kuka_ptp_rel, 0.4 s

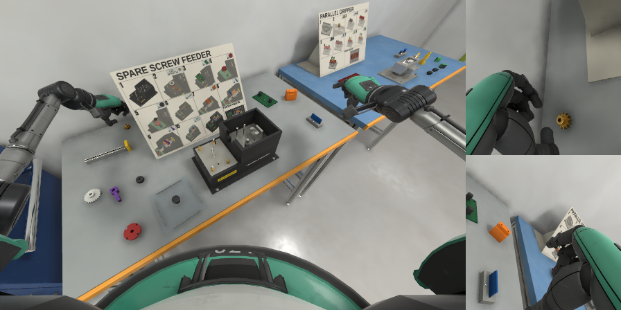R joints 16 66 -18 108 31 -38 27, 570 -365 1068, 49 -13 -86, 87 20 46, 72, tips 15 -12 123, 15 106 124, 6 43 75, -10 40 67, -22 39 59. L joints 42 44 -21 58 63 -57 -45, 610 456 952, 12 17 -98, -88 48 -3, 17, tips 17 -25 106, 17 -69 108, 6 -43 74, -10 -40 66, -21 -39 60. Torso joints 367. Base. Head 0 52. Camera 86 0 1416, 60 0 -80, 0 -100 0

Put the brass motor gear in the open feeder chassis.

R: GRIP(71.5)
L: PTP_REL {A1 1.18, A2 -2.05, A3 -0.34, A4 -4.75, A5 0.20, A6 1.91, A7 -3.17}
L: GRIP(16.8)
